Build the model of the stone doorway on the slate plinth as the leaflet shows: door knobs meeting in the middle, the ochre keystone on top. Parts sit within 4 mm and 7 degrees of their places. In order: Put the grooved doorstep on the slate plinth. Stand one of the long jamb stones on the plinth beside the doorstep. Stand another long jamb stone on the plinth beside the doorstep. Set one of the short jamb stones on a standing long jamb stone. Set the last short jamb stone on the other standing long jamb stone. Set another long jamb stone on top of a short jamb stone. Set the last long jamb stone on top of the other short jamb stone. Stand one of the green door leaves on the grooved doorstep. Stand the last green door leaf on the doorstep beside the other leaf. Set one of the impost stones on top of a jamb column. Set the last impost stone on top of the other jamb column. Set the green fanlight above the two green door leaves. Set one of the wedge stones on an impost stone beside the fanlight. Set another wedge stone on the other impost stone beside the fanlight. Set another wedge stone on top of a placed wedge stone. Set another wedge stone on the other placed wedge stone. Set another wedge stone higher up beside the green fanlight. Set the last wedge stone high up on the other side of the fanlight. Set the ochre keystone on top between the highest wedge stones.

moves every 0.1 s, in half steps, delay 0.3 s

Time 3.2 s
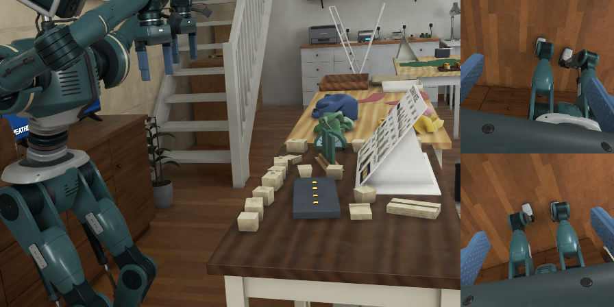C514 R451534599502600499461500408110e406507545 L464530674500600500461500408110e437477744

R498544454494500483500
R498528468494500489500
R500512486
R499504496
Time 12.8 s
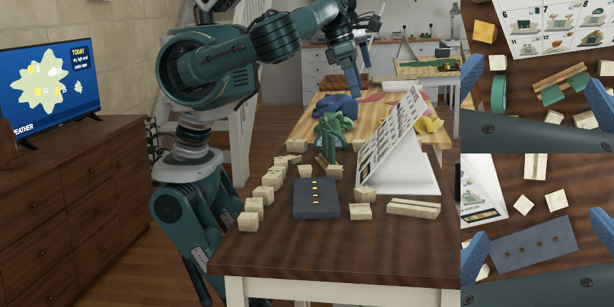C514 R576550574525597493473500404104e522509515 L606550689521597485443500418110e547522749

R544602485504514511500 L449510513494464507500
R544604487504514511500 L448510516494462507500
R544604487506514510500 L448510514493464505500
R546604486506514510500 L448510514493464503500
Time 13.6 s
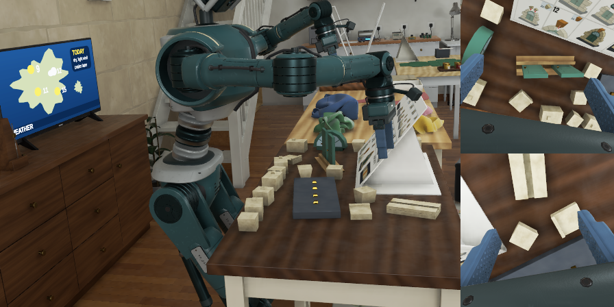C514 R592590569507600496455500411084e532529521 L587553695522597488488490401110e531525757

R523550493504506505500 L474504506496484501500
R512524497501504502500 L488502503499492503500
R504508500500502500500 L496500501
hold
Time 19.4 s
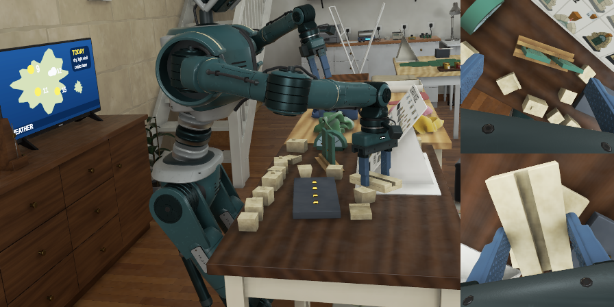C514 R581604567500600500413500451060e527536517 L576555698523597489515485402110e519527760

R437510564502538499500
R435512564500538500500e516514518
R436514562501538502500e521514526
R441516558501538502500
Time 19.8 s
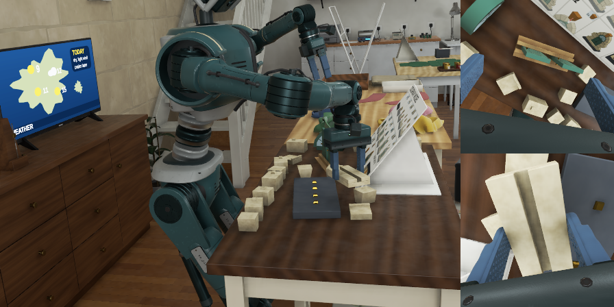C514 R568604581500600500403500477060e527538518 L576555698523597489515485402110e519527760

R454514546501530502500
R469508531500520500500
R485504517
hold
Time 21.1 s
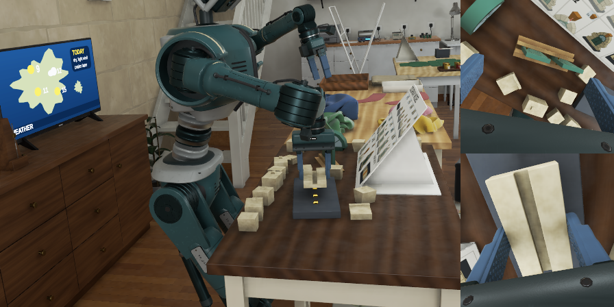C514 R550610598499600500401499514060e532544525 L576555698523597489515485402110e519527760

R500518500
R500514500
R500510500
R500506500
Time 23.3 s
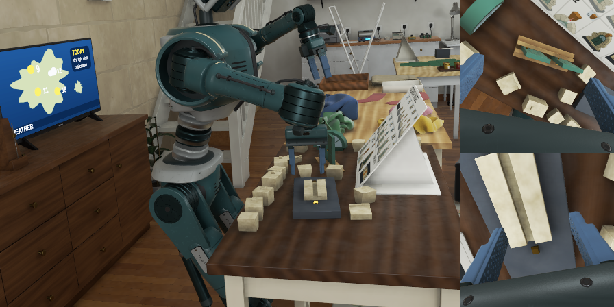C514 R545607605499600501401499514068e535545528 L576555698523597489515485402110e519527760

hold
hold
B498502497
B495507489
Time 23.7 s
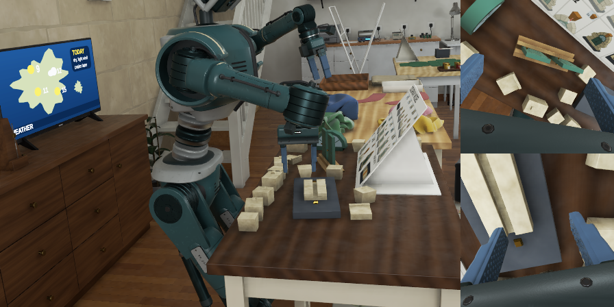C514 R541607608499600500401499514068e538547533 L576555698523597489515485402110e519527760

R501500502 B492515477
B488523466
B485530457
B484533452
B484533451
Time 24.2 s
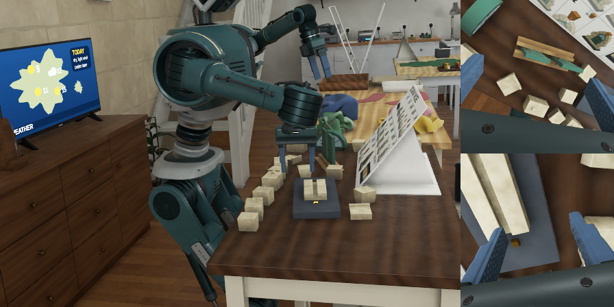C514 R540607609499600501402499517068e534547534 L577555698523597488512485402110e522527762

B485531454
B486527459
B489521469
B493513480
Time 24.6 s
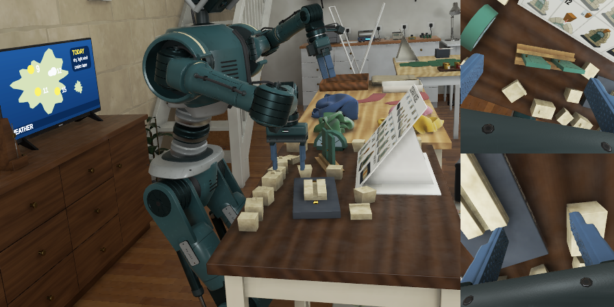C514 R534607616499600501405499530068e518547542 L582555699521597485499485401110e537527769

hold
hold
hold
hold
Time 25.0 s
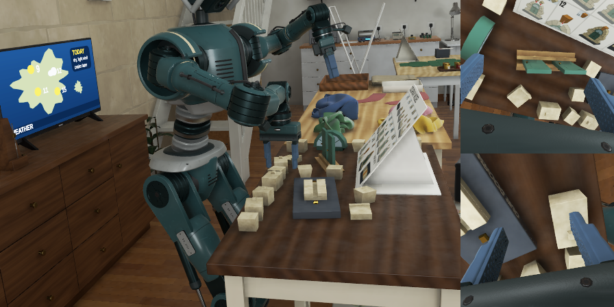C514 R530607621499600501408499539068e507547549 L586555699519597483489485402110e548527773

hold
hold
R498500501
R496500511
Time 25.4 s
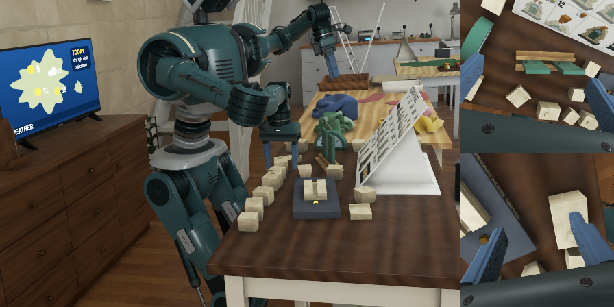C514 R530607621499600501408499539068e507547549 L586555698519597483489485402110e548527773

R491502524
R483502545
R477502559500502500500
R479502553
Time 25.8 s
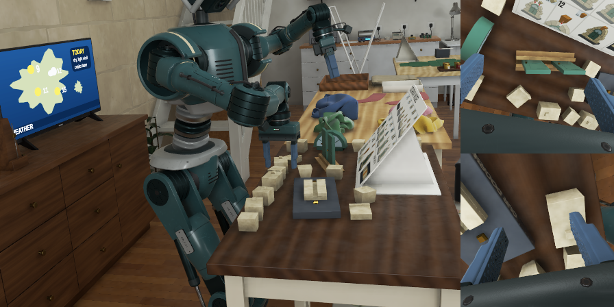C514 R530607622499600501408499539068e508547550 L586555698519597483489485402110e548527773

R486502535
R493500518
hold
hold
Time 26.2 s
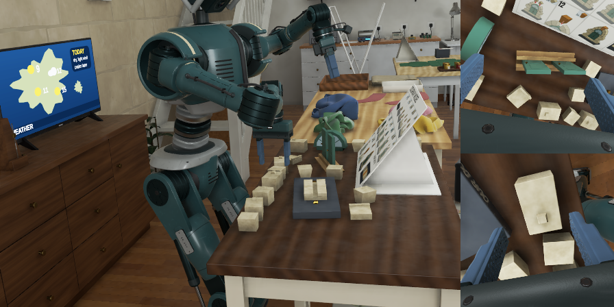C514 R525607633499600501408499540068e514550557 L586555699519597483489485402110e548527773

hold
R497510492
R495522486
R494534482
R495540484
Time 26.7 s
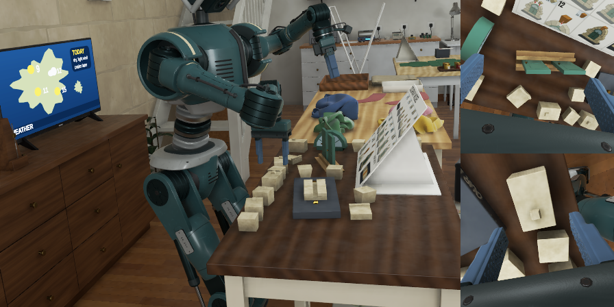C514 R525607634499600501408499540068e515551559 L586555698519597483489485402110e548527773

R494542489
R498540494
R499536498
R500528500
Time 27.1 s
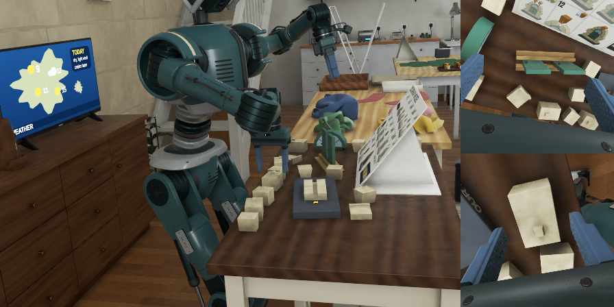C514 R524614631499600501408499540068e512553557 L586555698519597483489485402110e548527773

R500516500
hold
R500500500
R500500500500500500467
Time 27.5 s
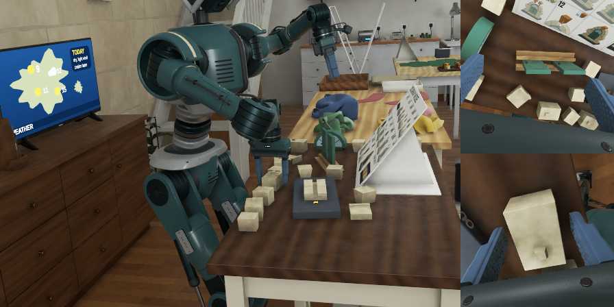C514 R523621630499600501408499540068e510557557 L586555698519597483489485402110e548527773

hold
R500502500
hold
hold
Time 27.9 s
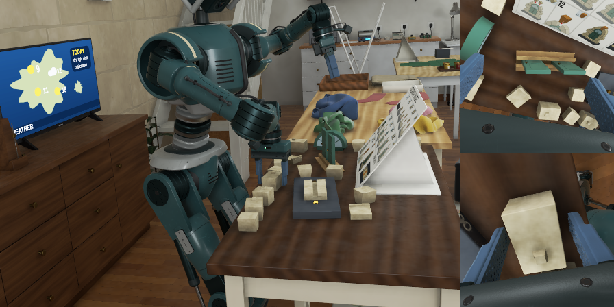C514 R523622630499600501408499540061e510557557 L586555698519597483489485402110e548527773

hold
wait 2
R502484499
R504468495
R511446477500496500500
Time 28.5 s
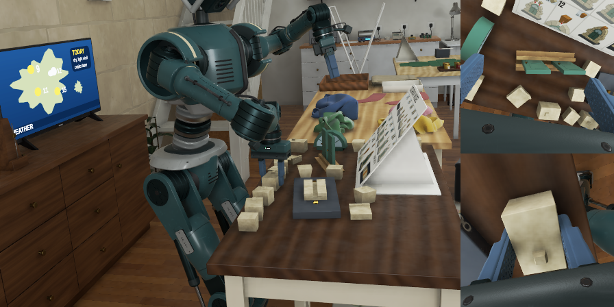C514 R523622630499600501408499540043e510557557 L586555698519597483489485402110e548527773

R518434457500492500500
R527434435500490500500
R533444423498488501500
R536458414498488501500
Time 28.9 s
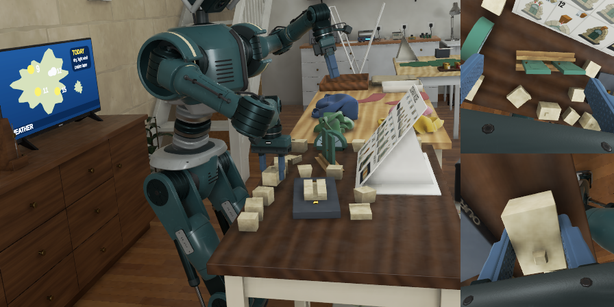C514 R524616628499600501408499539043e510554555 L586555698519597483489485402110e548527773

R536472411500488500500
R538484407500488500500
R538494407500488500500
R540504406499488498500
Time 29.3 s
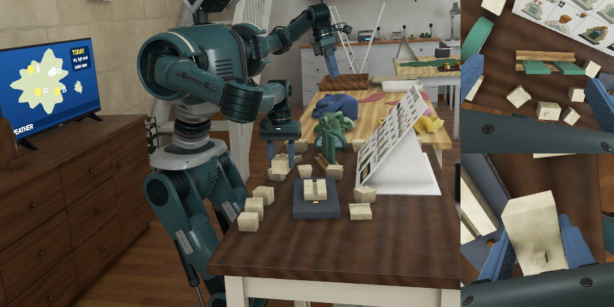C514 R531604613499600501405499532043e502543544 L586555698519597483489485402110e548527773

R540512406499486498500
R538516407500486500500
R536518414500488500500
R527516435500492500500
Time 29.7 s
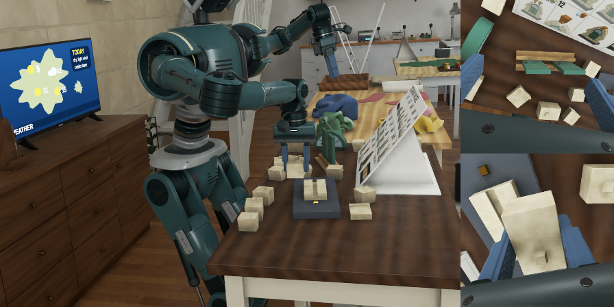C514 R539603594499600501403499523043e491538536 L586555698519597483489485402110e548527773

R516510458499494498500
R507504480
hold
hold
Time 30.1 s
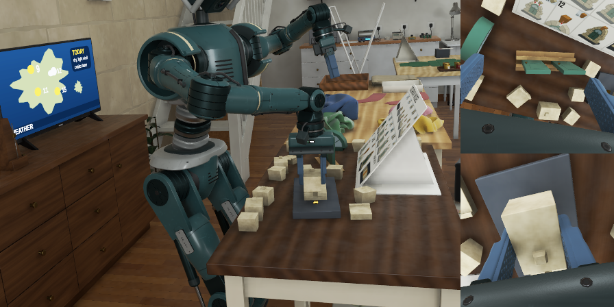C514 R546607577499600502401499515043e486538534 L586555698519597483489485402110e548527773

hold
R498510501
R498522501500500503500
R500530503
R500526503
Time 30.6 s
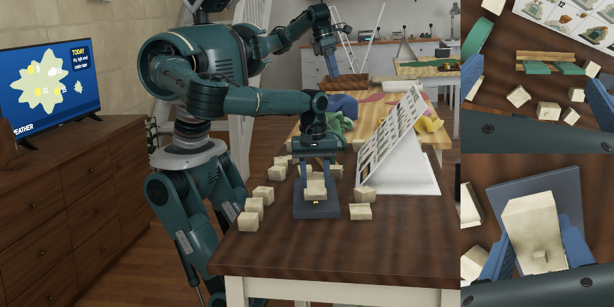C514 R547607574500600501401500514043e485538533 L586555698519597483489485402110e548527773

R500522503
R501518502
R501516502
R501514502
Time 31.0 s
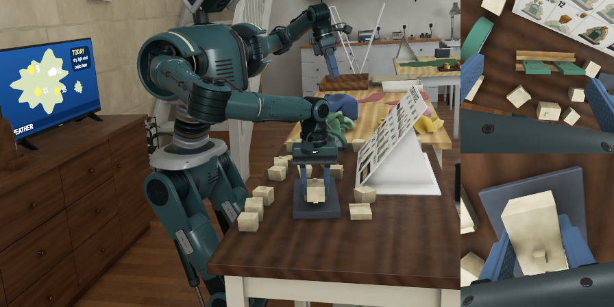C514 R547613574499600501401498514043e486541534 L586555698519597483489485402110e548527773

R498512501
R498510501
hold
hold
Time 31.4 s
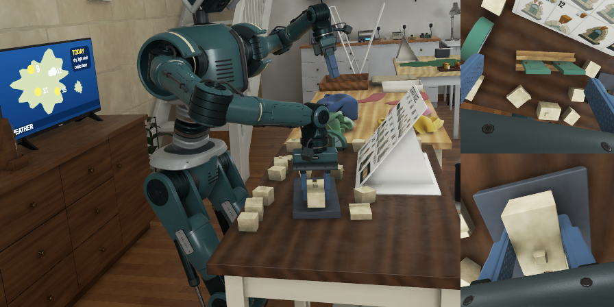C514 R547616575499600501401499514043e487543535 L586555698519597483489485402110e548527773

R500504500500500500522 L490512493501500504476
R500500500 L475526486503502510500
R500482500e503482498 L455546473506502518500
R500458500e502474496 L439562465508502524500
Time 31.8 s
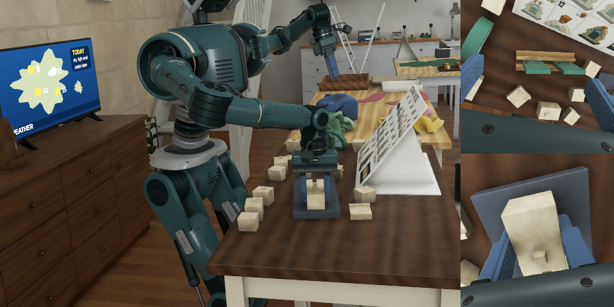C514 R547617575499600501401499514043e486543535 L586555698519597483489485402110e548527773

R499430498 L430572460509504528500
R491408494498502501500 L427572459510504530500
R467404479496508498500 L426572458510502530500
R442416466492512496500 L426572458509502528500
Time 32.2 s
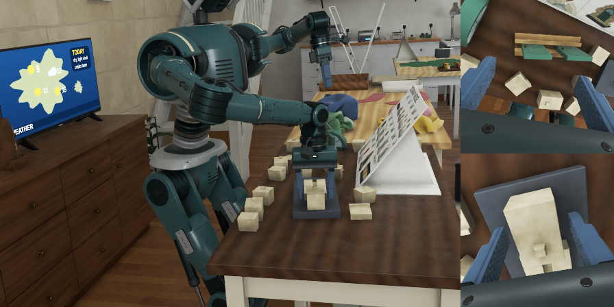C514 R547614575499600501401499514065e487540534 L578564694508599487490488401086e552526771

R428428456491516494500 L426570458507502530500
R423432453491516494500 L429568458507502530500
R420434452491518494500 L429570458510500530500
R417434452489518496500 L428570456510500530500
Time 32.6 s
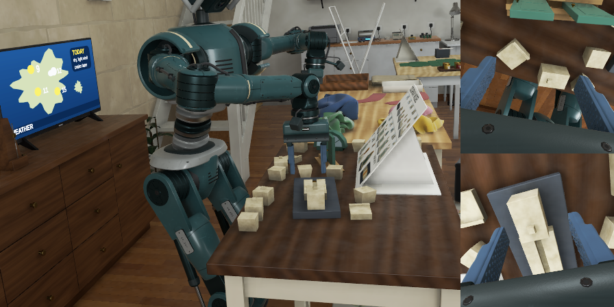C514 R541595571501600498402501518065e478532530 L563580685487599494490493401086e564528763

R419434451489518496500 L429568458507500530500e546540431
R420434452490518497500 L434562462507500527500
R418434454490518497500 L449548471505500521500
R417434452489518498500 L467532479504500515500
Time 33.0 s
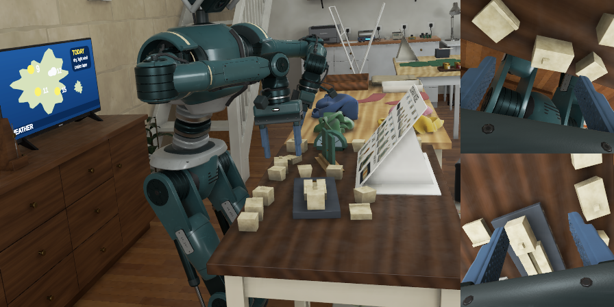C514 R524581561505599490405508530065e458526527 L547595676466594502490498400086e576535749

R417434452488518497500 L484516489
R424438454489516498500
R441452464492512499500
R458466474494510499500
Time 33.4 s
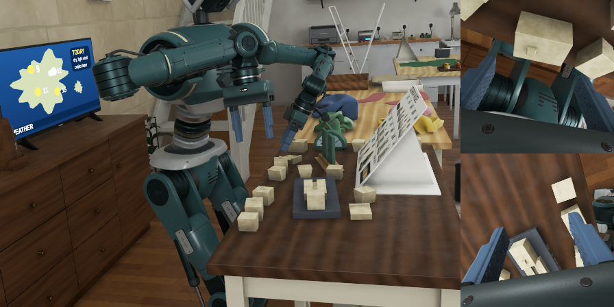C514 R508567551506598482410513541065e436524530 L536605670451587506490501400086e582543738

R478484487
hold
hold
hold
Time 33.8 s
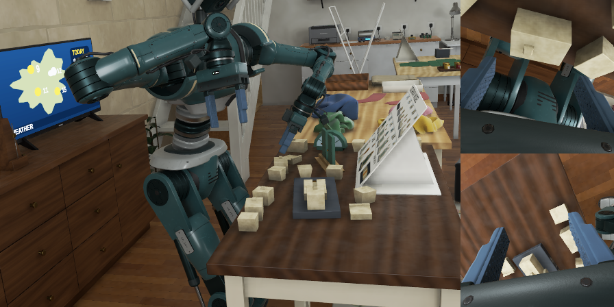C514 R495556544507597475414518548065e423525535 L536606669451587506490501400086e582543737

hold
L501516502
L502534503
L498544504
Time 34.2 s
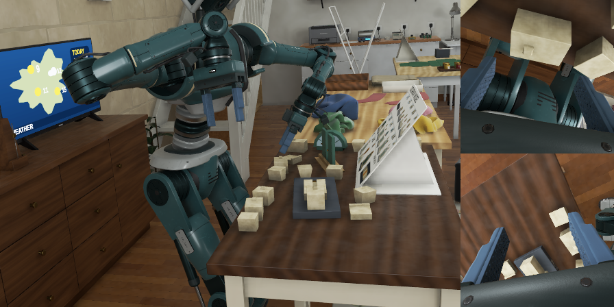C514 R494556543506597475415518549065e422525535 L536606669451587506490501400086e582543737

L491546502
L487540502
L484532502
L490518500
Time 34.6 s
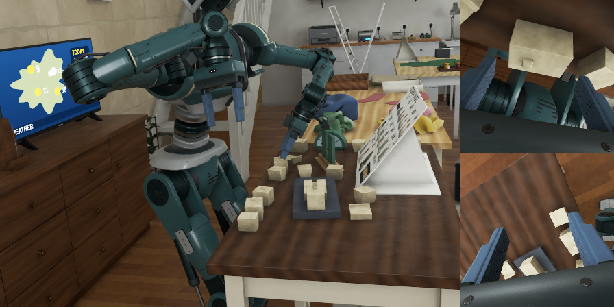C514 R494556543506597475415518549065e422525535 L536612670451587506490501400086e582545737

hold
L500500500
L500500500500498500473
hold
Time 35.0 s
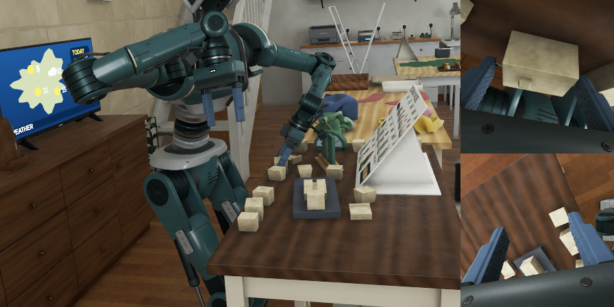C514 R494556543506597475415518549065e422525535 L533618670451587506490501401086e581549736

hold
hold
hold
hold
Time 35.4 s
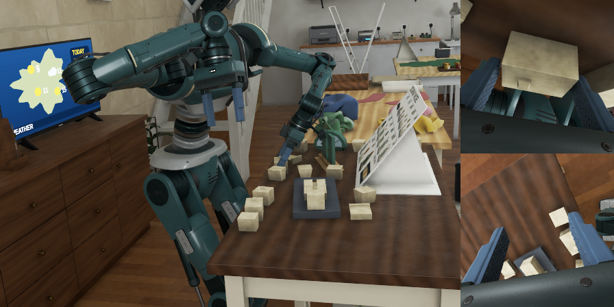C514 R494556543506597475415518549065e422525535 L533619670451587505491501400073e581549736

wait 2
L500486500501506502500
L502468499501512502500
L502460493498522501500
L503460490498530501500
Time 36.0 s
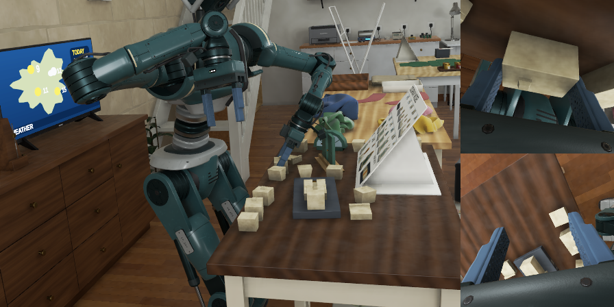C514 R494556543506597475415518549065e422525535 L533618670451587506491501400067e581549736

L504468489500536500500
L508474487500538500500e522490446
L508480487500540500500
L506482488500540500500
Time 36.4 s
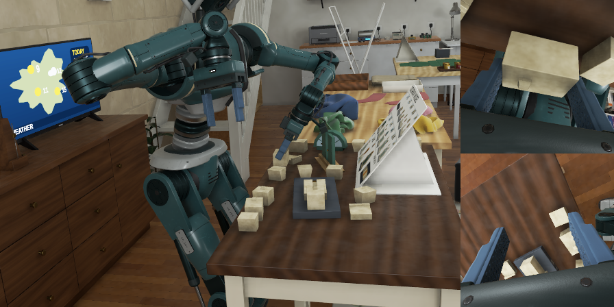C514 R494556543506597475415518549065e422525535 L534610669452586514473501404067e584547732

L506484488500538500500
L510484487500538500500
L509486488500538500500
L508486487500538500500
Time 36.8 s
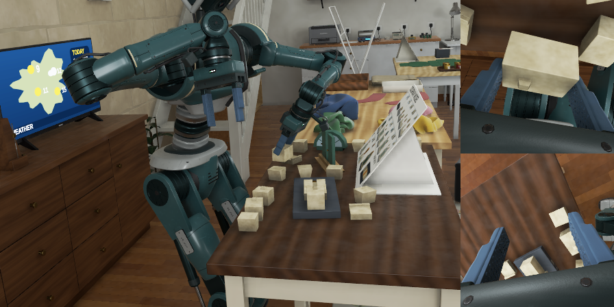C514 R494556543506597475415518549065e422525535 L535606666458586527447501415067e588546721

L509486486500538500500
L511486484500538500500
L511488484500538500500
L508488484500538500500
